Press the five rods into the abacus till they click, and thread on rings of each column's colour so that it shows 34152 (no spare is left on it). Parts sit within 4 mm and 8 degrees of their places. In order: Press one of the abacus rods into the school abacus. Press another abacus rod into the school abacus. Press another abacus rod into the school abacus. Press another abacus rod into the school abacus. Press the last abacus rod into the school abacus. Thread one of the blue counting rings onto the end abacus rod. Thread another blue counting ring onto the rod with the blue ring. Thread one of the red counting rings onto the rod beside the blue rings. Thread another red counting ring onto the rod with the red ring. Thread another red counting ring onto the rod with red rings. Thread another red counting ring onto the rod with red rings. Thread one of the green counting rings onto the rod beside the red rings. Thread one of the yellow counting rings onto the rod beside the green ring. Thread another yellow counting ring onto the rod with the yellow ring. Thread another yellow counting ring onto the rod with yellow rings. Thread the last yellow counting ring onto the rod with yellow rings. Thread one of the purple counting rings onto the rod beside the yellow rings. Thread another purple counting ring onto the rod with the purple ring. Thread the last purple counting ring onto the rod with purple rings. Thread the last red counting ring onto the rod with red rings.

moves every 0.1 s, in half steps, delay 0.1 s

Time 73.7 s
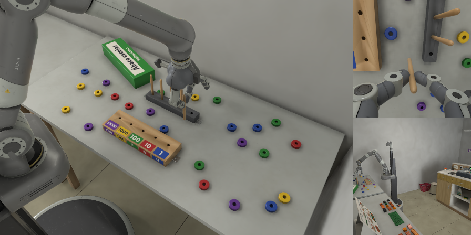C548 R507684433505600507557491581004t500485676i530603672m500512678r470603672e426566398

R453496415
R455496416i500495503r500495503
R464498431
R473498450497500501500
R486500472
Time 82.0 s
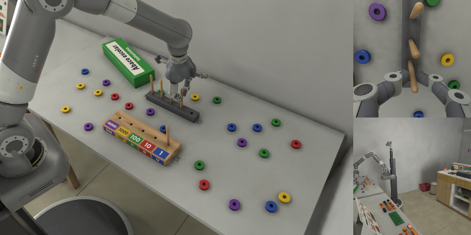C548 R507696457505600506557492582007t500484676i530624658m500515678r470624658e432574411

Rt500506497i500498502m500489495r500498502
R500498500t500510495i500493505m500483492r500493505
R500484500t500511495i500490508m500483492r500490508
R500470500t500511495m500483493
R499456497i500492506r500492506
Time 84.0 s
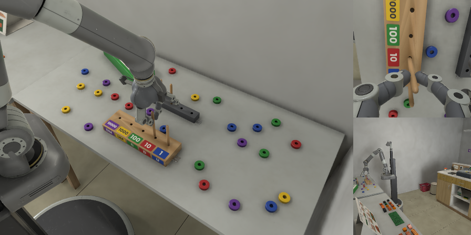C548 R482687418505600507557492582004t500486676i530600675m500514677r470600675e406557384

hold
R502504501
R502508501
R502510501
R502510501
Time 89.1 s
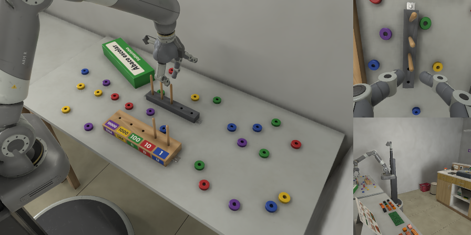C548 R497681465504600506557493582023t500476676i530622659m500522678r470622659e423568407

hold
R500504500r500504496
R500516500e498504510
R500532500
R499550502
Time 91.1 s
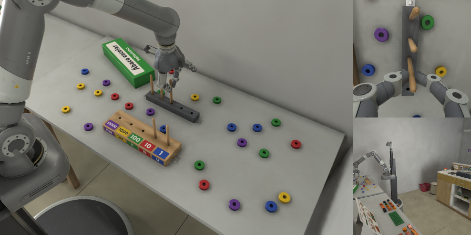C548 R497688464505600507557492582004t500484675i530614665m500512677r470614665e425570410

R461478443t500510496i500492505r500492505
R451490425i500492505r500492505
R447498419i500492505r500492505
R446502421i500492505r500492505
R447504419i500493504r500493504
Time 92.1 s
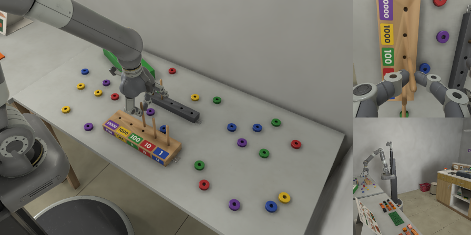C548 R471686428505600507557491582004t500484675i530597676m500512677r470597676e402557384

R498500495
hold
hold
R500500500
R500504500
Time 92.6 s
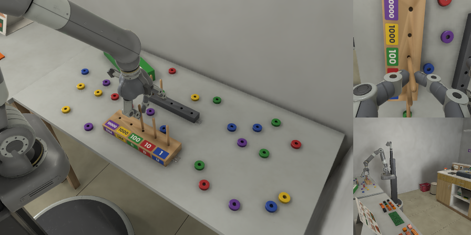C548 R470686427504600507557492582004t500484675i530597676m500512677r470597676e401557382

R500508500
R500510500
R500512500
R500512500
R500510500
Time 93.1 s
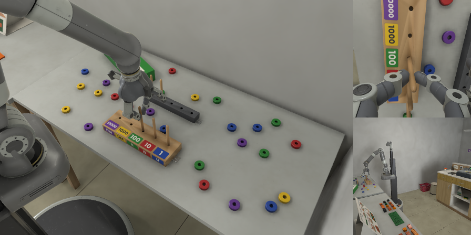C548 R470689427504600507557492582004t500484675i530597676m500512677r470597676e402557383

R498510499
R498512499
R500512500
R500510500
R500510500
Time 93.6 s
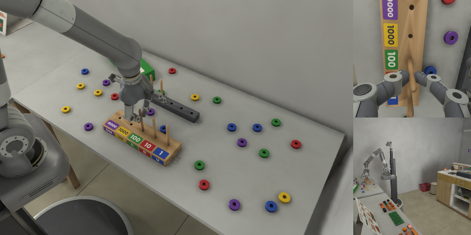C548 R470692427504600507557492582004t500484675i530597676m500512677r470597676e404557385

R501508498
R501506498
R500502500
hold
hold
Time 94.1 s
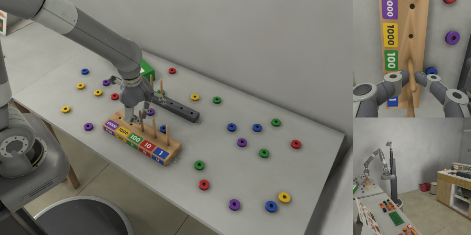C548 R470694427504600507557492582004t500484675i530597676m500512677r470597676e405558386

R500500500t500508497m500488495
R500502500t500503499m500496499
Rt500499500m500501500
R500498500t500498500m500502500
R500484500t500496500m500503500
R500466500497500501500t500496500m500503500
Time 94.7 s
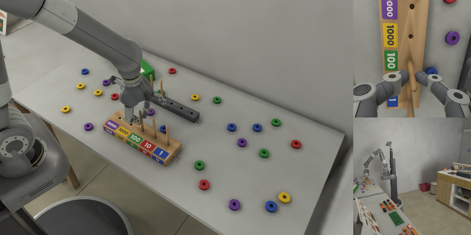C548 R470693427504600507557492582008t500483676i530597676m500514678r470597676e405558386

R500446500494500504500t500493500i500514492m500507500r500514492
R501434503494500504500t500495500i500517490r500517490
R509446510494500504500i500516490m500505500r500516490
R514468519494500504500t500498500i500513490r500513490
R515492526494500504500i500512491r500512491
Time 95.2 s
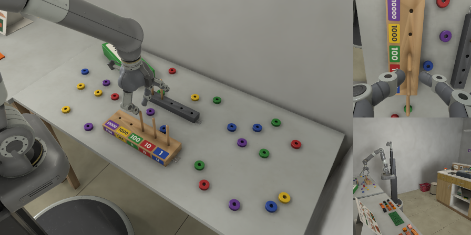C548 R471679428502600502557497582022t500476676i530613666m500522678r470613666e400556382

R515506526
R509514515i500505496r500505496
R502518505i500502498r500502498
R500516500i500501499r500501499
R500516500
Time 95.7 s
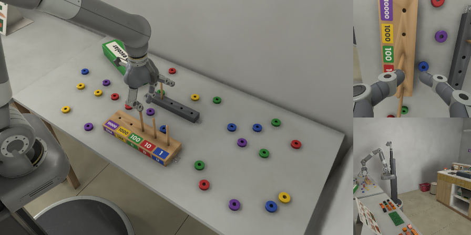C548 R474682432500600500557500582023t500475676i530624658m500522678r470624658e405558387

R500518500
R500522500
R500522500500498500500t500497502
hold
Rt500496503
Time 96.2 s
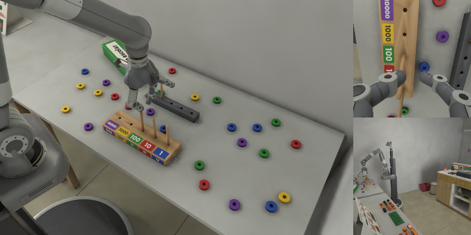C548 R474683432500600499557501582021t500478674i530624657m500522678r470624657e406558388

Rt500495504
hold
R500524500t500494504
R501530503
hold
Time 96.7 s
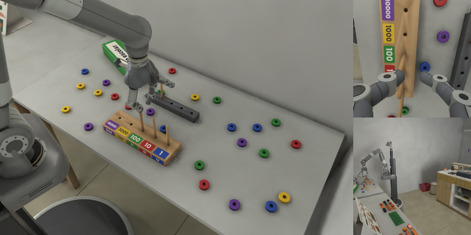C548 R474683432499600499557502582023t500476675i530624657m500522678r470624657e406558388

Rt500496504
hold
hold
R502514501
R501496503
R502476510506500496500
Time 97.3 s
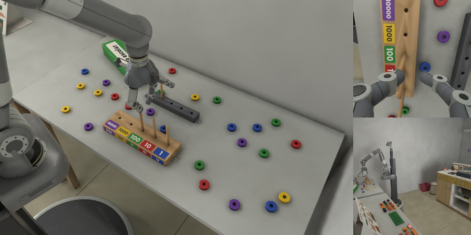C548 R474682432499600498557502582024t500475677i530624657m500522678r470624657e406558389

R507460520
R516470550506500496500t500502498
R526494583506500496500t500503497
R530510599505500498500
R529512601505500498500
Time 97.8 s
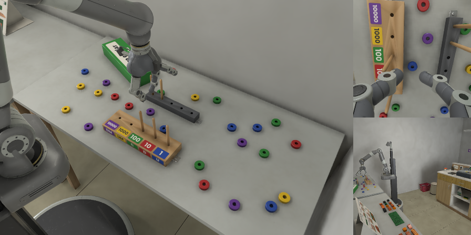C548 R478676443502600502557497582025t500474677i530624657m500522678r470624657e407559391

R528512599506500496500
R528514594506500496500
R523512575
R516508550503500497500
R508502523
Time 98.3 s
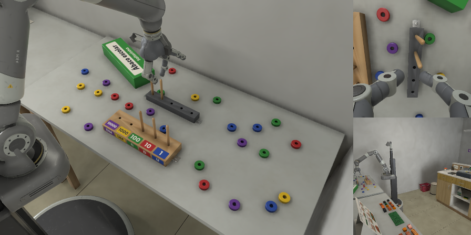C548 R485680469504600505557494582024t500475676i530624657m500522678r470624657e418566406

hold
R500500500
hold
R500504500
R500516500
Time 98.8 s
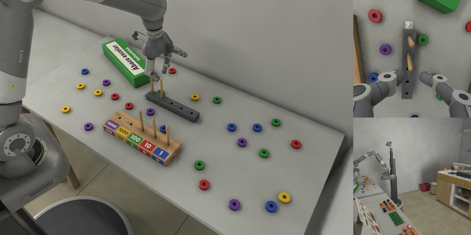C548 R486680472505600506557492582024t500475676i530624657m500522678r470624657e419567407

R500532500
R500550500
R500558500t500504500m500496500
R500552500t500505500m500495500
R500540500t500505500m500495500
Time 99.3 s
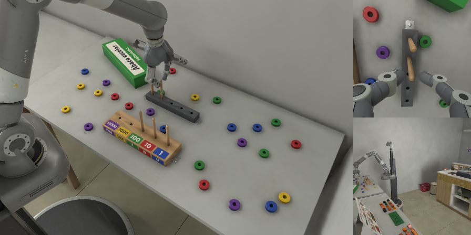C548 R487690472504600506557492582023t500475676i530624657m500522678r470624657e422569411

R501522498t500505500m500495500
Rt500505500m500495500
Rt500505500m500495500
Rt500505500m500495500
Rt500501500m500499500
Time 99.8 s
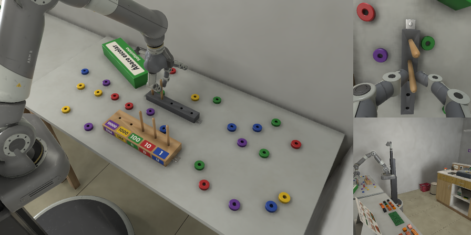C548 R487696472505600507557492582008t500483676i530624657m500514678r470624657e424571412

Rt500504498i500498502m500492496r500498502
R500498500t500508496i500493506m500486493r500493506
R500484500t500511495m500482492
R500468500i500492506m500484493r500492506
R496456498i500492506m500483493r500492506
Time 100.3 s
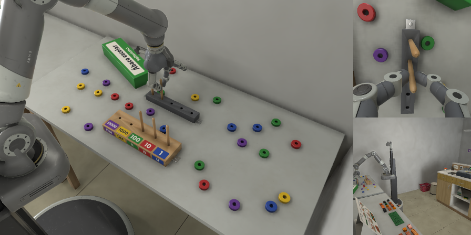C548 R487694472505600507557492582004t500484675i530619662m500512677r470619662e423570412

R492452492i500492506r500492506
R478458469i500492505r500492505
R460468444i500492505r500492505
R448480428i500492505r500492505
R442492421i500492505r500492505
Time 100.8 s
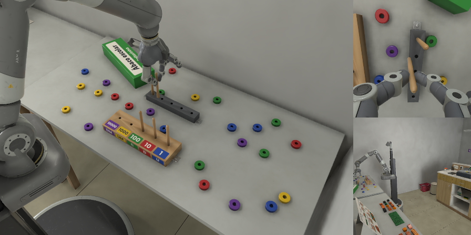C548 R482683465505600507557491582004t500484675i530607670m500512678r470607670e415564403

R440502421
R442506421
R444512422
R446518427
R458518445
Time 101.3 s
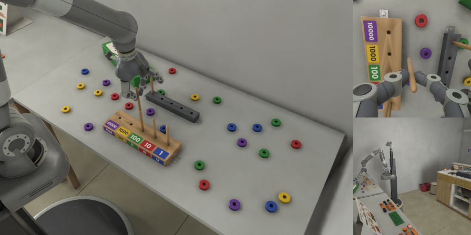C548 R465684444505600507557491582004t500484675i530599675m500512678r470599675e401557386

R472512464
R488506482
R496502494
hold
hold
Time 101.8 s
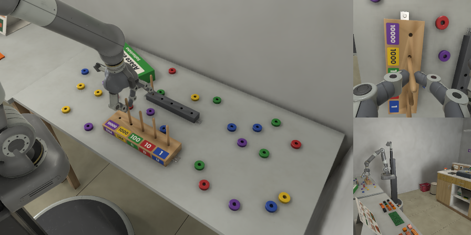C548 R458687435505600507557492582004t500484675i530599675m500512678r470599675e396556380

R501502503
R503506503
R503510503
R502510501
R500510500
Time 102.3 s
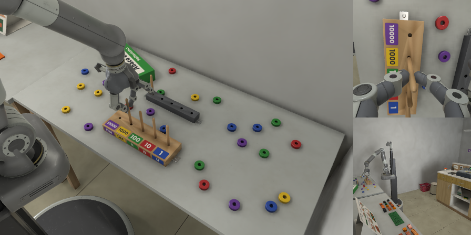C548 R458688435505600507557492582004t500484675i530599675m500512678r470599675e397556381

R500512500
R500512500
R500510500
R500510500
R500512500
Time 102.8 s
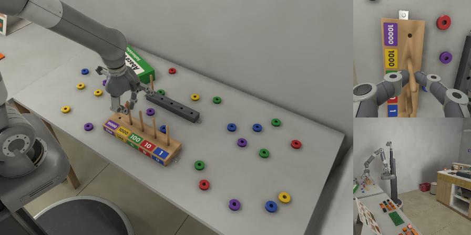C548 R458691435505600507557492582004t500484675i530599675m500512678r470599675e399556383

R500512500
R498510499
R498506499
hold
hold
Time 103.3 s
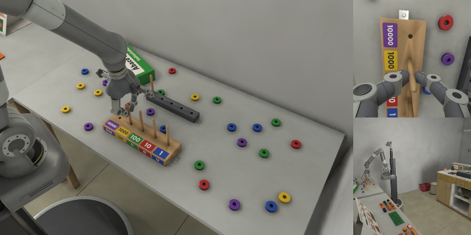C548 R458694435505600507557492582004t500484675i530599675m500512678r470599675e400557385

R500502500t500508497m500488495
Rt500503499m500496498
Rt500499500m500501500
R501496498t500498500m500502500
R501480498497500501500t500496500m500502500
R502462501497500503500t500496500m500503500
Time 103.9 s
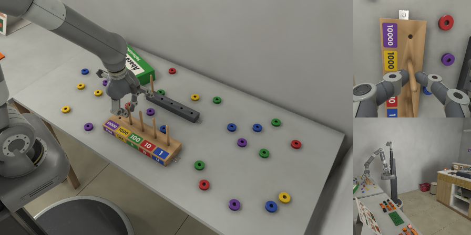C548 R458694435505600507557492582008t500483676i530599675m500514678r470599675e400557385

R501442503496500505500t500493500i500512492m500508500r500512492
R503430503494500504500i500519488m500507500r500519488
R509448515494500504500i500519487r500519487
R515478526494500504500i500513490r500513490
R517504527
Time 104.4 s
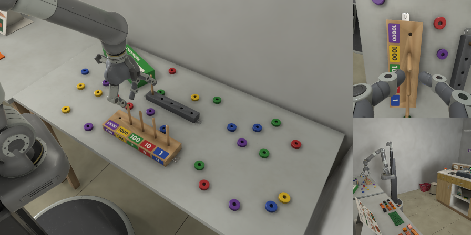C548 R459679436502600503557497582022t500476676i530617664m500522678r470617664e396556381

R512516518497500501500i500505496r500505496
R503518508i500505496r500505496
R501516503i500505496r500505496
R500518500500500500500
R500520500
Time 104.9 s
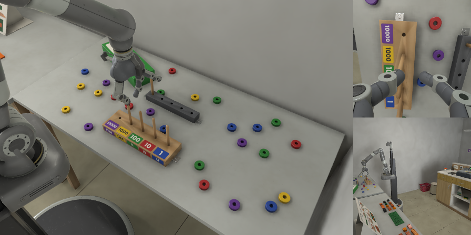C548 R462682441500600500557500582023t500476675i530623659m500522678r470623659e401557386

R500524500
R501530503t500499502
hold
Rt500498503
Rt500498504
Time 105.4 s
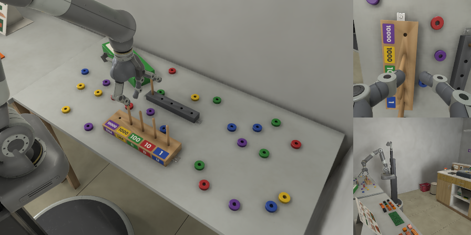C548 R461683440499600499557502582023t500476674i530624657m500522678r470624657e402557388

hold
R501526503t500497504
R501514503
R503498503
R504478510
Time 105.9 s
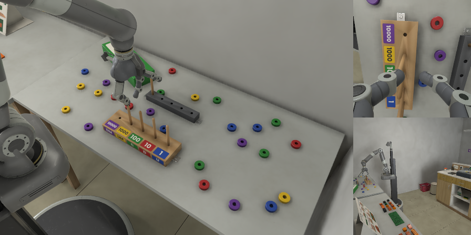C548 R462682441499600498557502582025t500474677i530624657m500522678r470624657e402557387

R507464525506500496500
R519474553506500496500t500501499
R529496580506500496500t500502498
R536510595505500498500
R534510595505500498500
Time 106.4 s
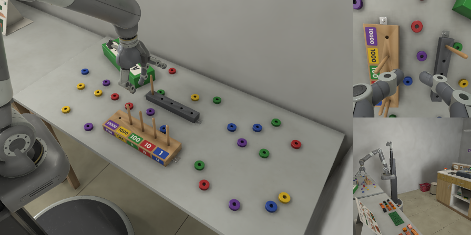C548 R467678455502600502557497582024t500474677i530624657m500522678r470624657e404558391

R535510593506500496500e534524564
R532510589506500496500
R524508571
R517504546503500497500
R509500521
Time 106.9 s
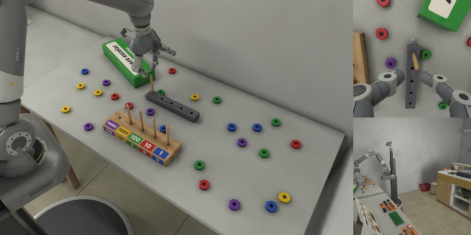C548 R476680477503600505557494582024t500475676i530624657m500522678r470624657e414565407

R502500505
hold
hold
R500516500
R500534500
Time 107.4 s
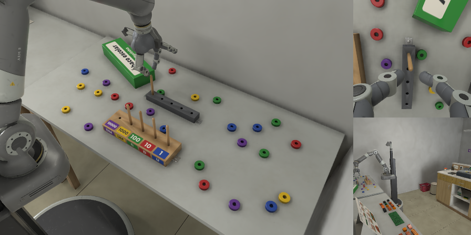C548 R476681479505600506557492582024t500475676i530624657m500522678r470624657e415566409

R500550500
R500558500t500505500m500496500
R500554500m500495500
R503540499t500505500m500495500
R501520498t500505500m500495500
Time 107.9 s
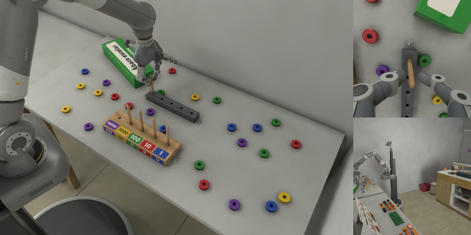C548 R476694479504600506557493582017t500479676i530624657m500519678r470624657e419569413

Rt500505500m500495500
Rt500505500m500495500
Rt500505500m500495500
Rt500502499m500497499
Rt500506497i500497503m500491495r500497503
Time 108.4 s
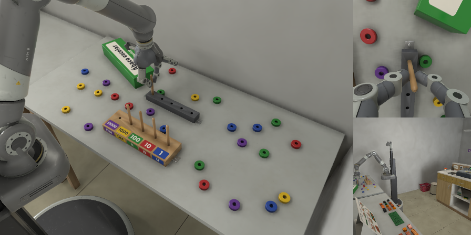C548 R476696479504600506557492582007t500484676i530624657m500514679r470624657e419570414

R500498500t500509495i500493506m500484492r500493506
R500486500t500511495i500493506m500483492r500493506
R500470500i500492506r500492506
R499456497i500492506r500492506
R493452491i500492506r500492506
